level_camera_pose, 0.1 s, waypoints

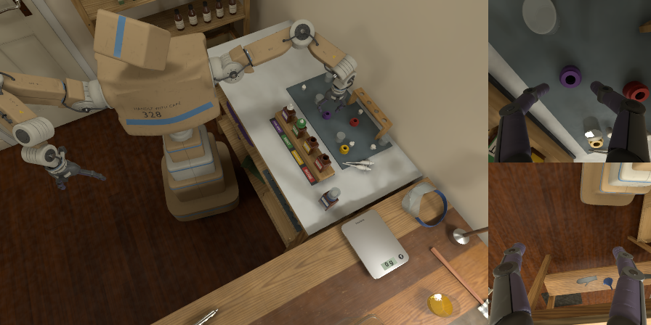R -619 959 380, 0 100 0, 97 0 25, 126, tips 0 -74 146, 0 74 147. L 392 1084 795, -1 100 -1, 100 1 -3, 60, tips 0 39 146, 0 -38 146. Base. Camera 1145, -1 90 43, 100 1 0
R345740345500600500597500525126t500500500i500500500 L598771449499600499600501497060t500500500i500500500 B500500500

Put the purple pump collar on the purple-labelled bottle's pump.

L598774449500600500600500496061
